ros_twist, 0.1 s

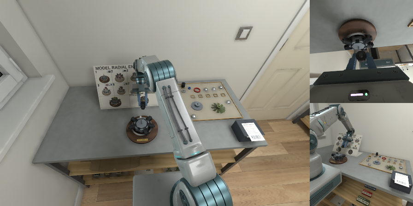R 553 167 153, -66 1 -75, -2 -100 1, 28. Base. Head -5 48. Camera 2 143 768, 67 -6 -74, -9 -100 0

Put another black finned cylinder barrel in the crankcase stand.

twist: {linear: {x: -0.038, y: 0.038, z: -0.141}, angular: {x: 0.03, y: 0.15, z: 0.09}}
gripper: {position: 0.000}
cmd_vel: {linear: {x: 0.000, y: 0.000}, angular: {z: 0.00}}
head: {pan: 0.00, tilt: 0.00}
